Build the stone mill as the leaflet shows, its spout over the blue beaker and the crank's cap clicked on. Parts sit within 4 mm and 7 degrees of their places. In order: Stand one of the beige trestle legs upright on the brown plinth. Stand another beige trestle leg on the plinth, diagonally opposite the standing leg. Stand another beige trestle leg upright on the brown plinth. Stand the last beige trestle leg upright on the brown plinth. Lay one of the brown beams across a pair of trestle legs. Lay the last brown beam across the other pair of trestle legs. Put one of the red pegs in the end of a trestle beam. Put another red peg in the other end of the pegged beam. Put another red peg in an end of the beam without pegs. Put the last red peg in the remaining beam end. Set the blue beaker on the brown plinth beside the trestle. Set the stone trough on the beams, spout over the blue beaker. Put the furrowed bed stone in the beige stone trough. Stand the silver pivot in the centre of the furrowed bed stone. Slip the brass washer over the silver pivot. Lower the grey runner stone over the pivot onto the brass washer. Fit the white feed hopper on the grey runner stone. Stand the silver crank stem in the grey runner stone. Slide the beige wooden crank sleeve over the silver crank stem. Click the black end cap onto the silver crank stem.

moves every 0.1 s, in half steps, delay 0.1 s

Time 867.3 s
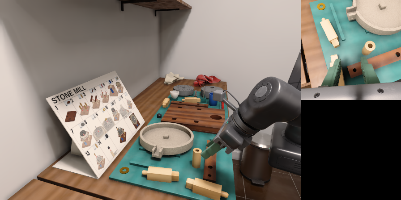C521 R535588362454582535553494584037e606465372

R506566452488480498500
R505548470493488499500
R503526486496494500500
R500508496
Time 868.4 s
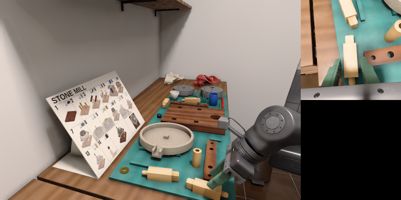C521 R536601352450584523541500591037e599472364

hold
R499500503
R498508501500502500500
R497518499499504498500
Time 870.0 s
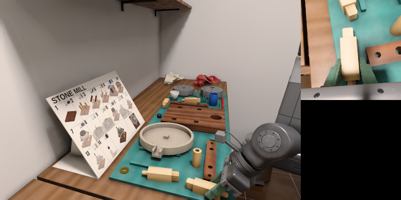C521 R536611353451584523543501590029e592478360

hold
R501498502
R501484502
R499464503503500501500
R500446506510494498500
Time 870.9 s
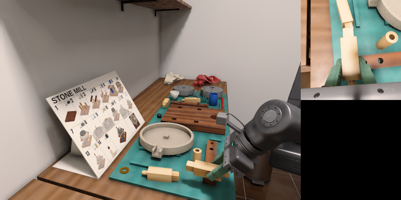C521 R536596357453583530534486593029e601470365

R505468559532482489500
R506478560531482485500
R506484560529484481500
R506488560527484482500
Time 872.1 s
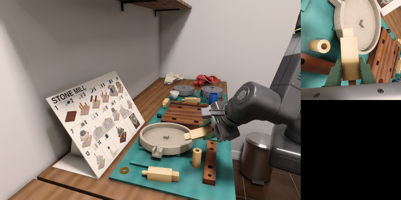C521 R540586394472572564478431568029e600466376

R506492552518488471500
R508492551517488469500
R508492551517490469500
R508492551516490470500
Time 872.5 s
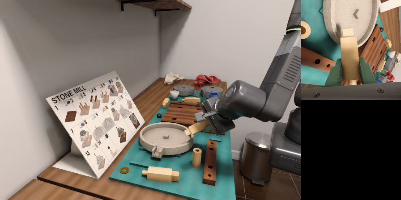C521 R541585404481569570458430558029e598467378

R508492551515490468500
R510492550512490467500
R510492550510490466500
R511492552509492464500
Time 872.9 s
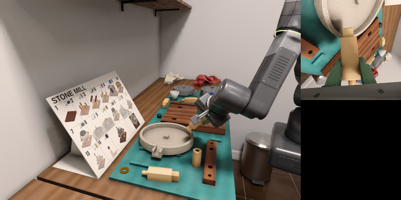C521 R543583416493565576435440546029e593468383

R509492553507492465500
R509492553507492465500
R510492554507492465500
R510490556505492465500
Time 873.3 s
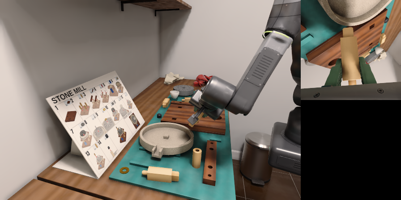C521 R545582426504562579420455540029e590468386

R509490559501494465500
R510494561498494464500
R511498563498494464500
R512504564499494466500
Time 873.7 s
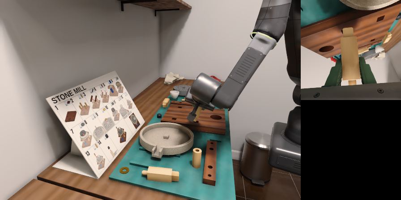C521 R547581440519558579408482535029e585470395

R510514561500494468500
R507524543499496477500
R506526524501498487500
R504516509500498494500
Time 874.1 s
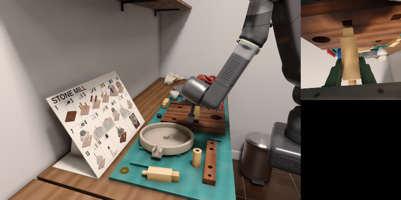C521 R548585450527555579405499532029e578475399

hold
hold
hold
hold
hold
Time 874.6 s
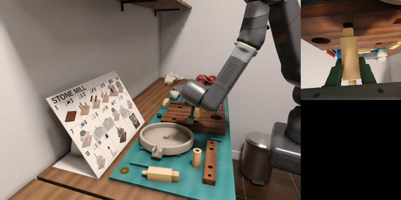C521 R548586450527555579405500532029e577475399

R504498498
hold
hold
R503500501
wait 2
R502504499503500501500
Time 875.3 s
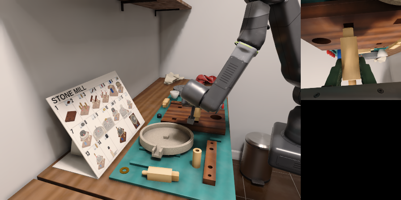C521 R548586450527555579405500532029e577475399

R499508498504500500500
R500512500
R500512500
R503516501
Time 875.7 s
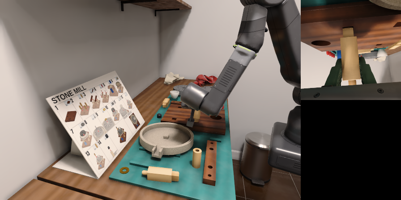C521 R548588450527553580405500532029e575477399

R503520501
R503522501
R503520501
R503514501
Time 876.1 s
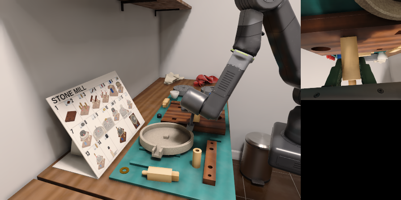C521 R548593450527553580405500532029e572480398

hold
hold
R503504501498500501511
hold
hold
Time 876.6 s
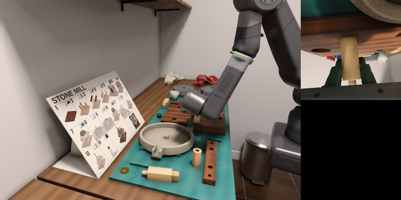C521 R548594450527553580405499532031e571481398

hold
R503490501
R503476501
R503460501
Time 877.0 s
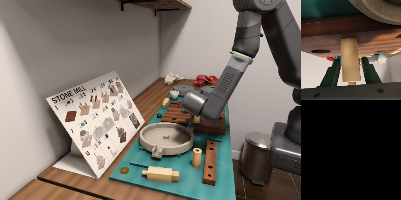C521 R548594450527553580405500532040e572480398

R502448499
R502440499
R503438501
R500438511497504499500
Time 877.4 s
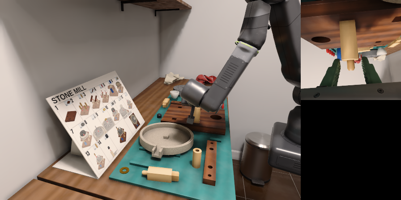C521 R548583450527554580405500532040e579474399

R496440526489512494500
R490458543481520491504
R484484556478524490500
R483506559476522490500
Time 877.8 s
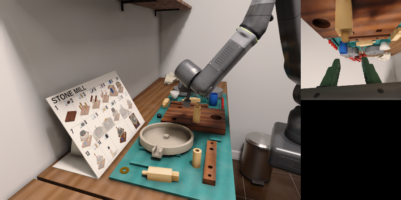C521 R546571456537560571409508541040e584470407

R484516556473520492500
R486518549472520494500
R485520547470518495500
R484520546470516500500
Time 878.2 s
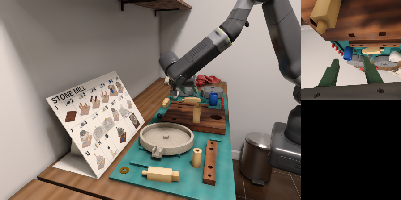C521 R543574467550569553417521551044e579474415

R485518543468514502500
R485516541467512505500
R484518539466510508500
R484518539468510511500
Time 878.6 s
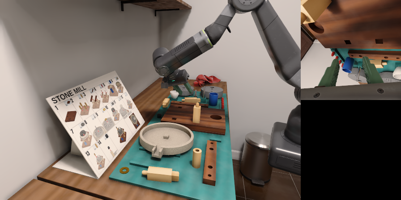C521 R539579476554579529422533553044e575479426

R482516540469508513500
R480516541469504515500
R480518541468504518500
R480516541470504521500
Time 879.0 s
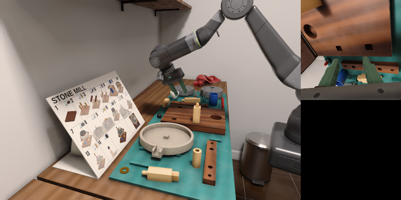C521 R534583486546589503421539548044e572486440

R478516542472502522500
R477514544476498525500
R477516544477498527500
R478516546477498529500
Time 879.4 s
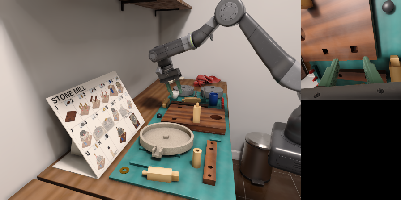C521 R529587494533593486416535541044e573490449

R474518548480498530500
R473518550483496531500
R472522553485494532500
R473528555488494533500
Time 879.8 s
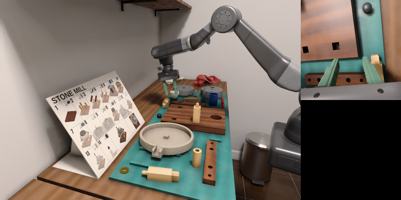C521 R523591505512595471409522535044e574496460

R474536552490494532500
R480540541491494525500
R488538522494496518500
R495526509498498510500
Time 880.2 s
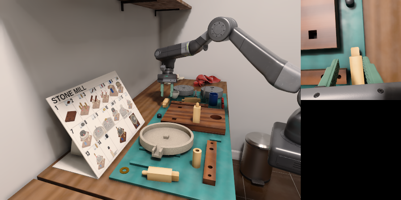C521 R518598516493593463404504529044e574505470

R500510500500500504500
hold
hold
hold
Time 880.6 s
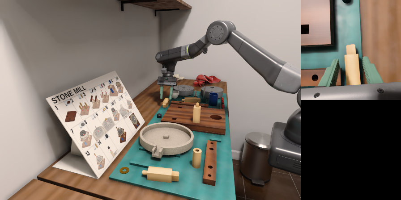C521 R517602517489592462404500528044e575508472

hold
R501498497
R500498496
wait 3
R500506500
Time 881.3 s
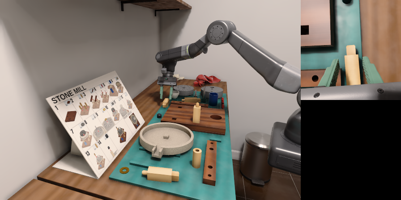C521 R517602517489592462404500528044e574507472

R498514501
R500522500
R501524497
R501524497
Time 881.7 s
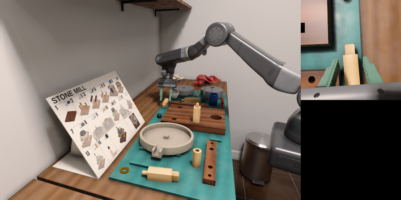C521 R517606517489592462404500528044e573510473

R499522498
R502512499
R502502499
hold
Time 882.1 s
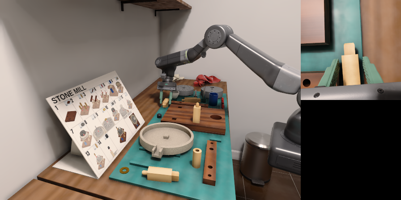C521 R517610517489592462404500528044e573512473

R501498497502502499460
R501498497502502499460
R501498497500500500460
R500498500500500500461
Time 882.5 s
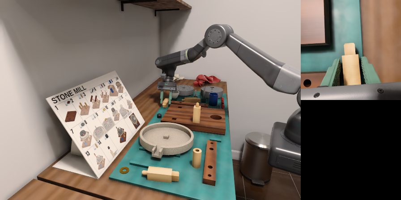C521 R517610517489592463404500529030e573511473

hold
hold
R501496497
R501482497
R501466497
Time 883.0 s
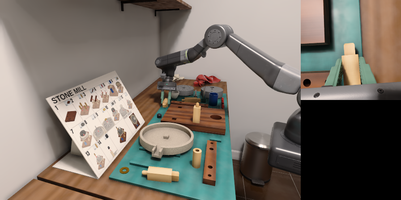C521 R516609517489592463404501529029e573511473

R505458496505502491500
R508460494508504482500
R512464488511506474500
R515470485516506470500
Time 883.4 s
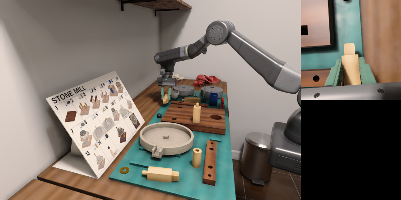C521 R517602517495594466405506530029e573507470

R518476480517506467500
R518480480517506467500
R518484480517506469500
R519486479521504472500
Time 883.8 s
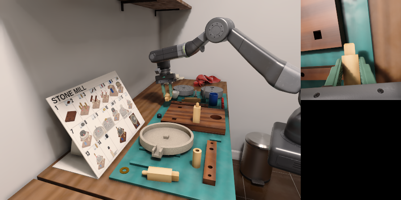C521 R521597513516596476410524537029e570505464

R520488481523504473500
R518488482525502472500
R516490482526502474500
R516490482527500476500
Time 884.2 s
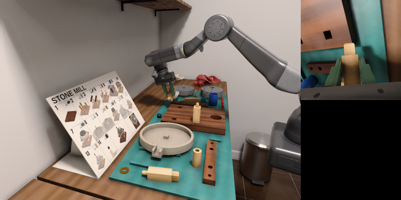C521 R524594509535593492418535544029e566503456

R516490482530498479500
R515490483531498481500
R515492485531496481500
R515492485532494482500
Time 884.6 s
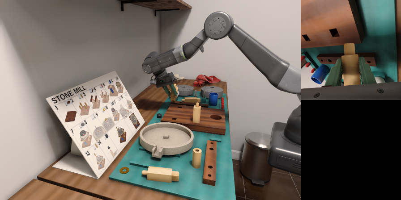C521 R528592506550586512423537552029e564500449

R515492483531492487500
R513490484532490489500
R513492484533490491500
R512492482534488492500
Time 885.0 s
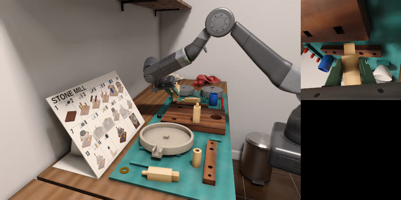C521 R530591503557575534424533556029e562498441

R513492484533484495500
R511492485532482498500
R510494483532482498500
R511496480530482500500
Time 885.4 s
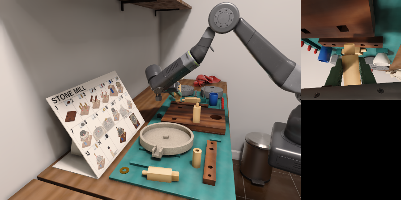C521 R532589499555561557419522554029e562494434

R510498478528478504500
R510502478525476507500
R509508479523476508500
R507514480520478507500
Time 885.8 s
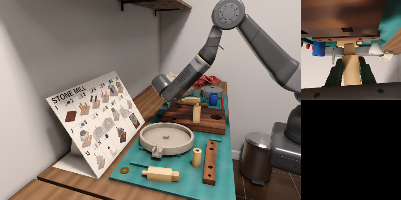C521 R534590494541546579410507542029e563491427

R505518485515482505500
R502518495509488505500
R502510499
hold
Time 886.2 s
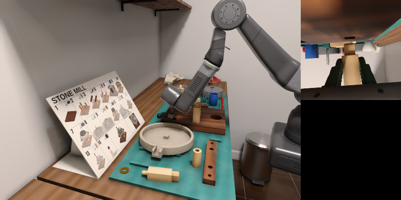C521 R535593492529540587405500532029e562492426

hold
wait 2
R503498501502500499500
R503498503
hold
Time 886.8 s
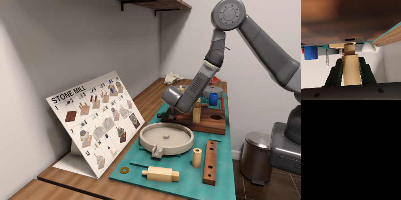C521 R535593492529539587405500532029e562493426

hold
hold
R503504501
R501510502501500502500
R501512502
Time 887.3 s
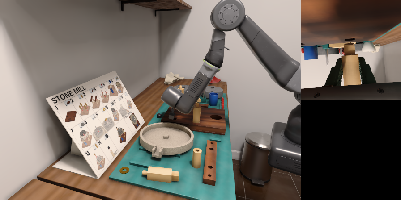C521 R535594492529539587405500532029e561493426

R503512501
R503516501
R502520499
R503524501
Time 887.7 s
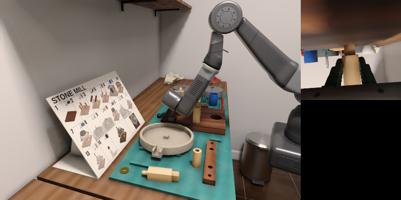C521 R535597492529539587405499532029e560495427

R503520501
R503512501
hold
hold
